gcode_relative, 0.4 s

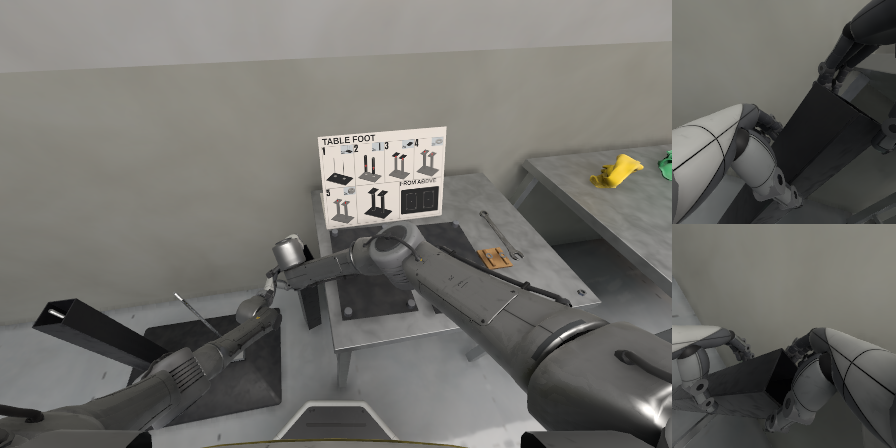R 656 134 634, 15 -31 -94, 89 46 -1, 89, tips 10 -1 134, 24 104 136, 7 105 135, -12 106 132. L 643 160 529, 42 -80 -42, -89 -46 0, 89, tips 10 1 134, 25 -103 136, 6 -105 135, -11 -106 132. Base. Head 0 48. Camera 135 2 1403, 67 0 -75, 0 -100 0

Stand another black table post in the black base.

T1 G91 G1 X0.5 Y0.0 Z-17.1 A0.0 B0.0 C0.0 S77.1
T1 M100 (thumb) 0.7 4.1 0.0
T1 M100 (index) -0.1 -5.3 0.0
T1 M100 (middle) -0.1 -6.4 0.0
T1 M100 (ring) 0.1 -5.0 0.0
T2 G91 G1 X7.1 Y-12.7 Z-5.5 A0.0 B0.0 C0.0 S76.4
T2 M100 (thumb) 0.8 -5.6 0.0
T2 M100 (index) -0.1 3.9 0.0
T2 M100 (middle) -0.1 6.4 0.0
T2 M100 (ring) 0.0 4.4 0.0
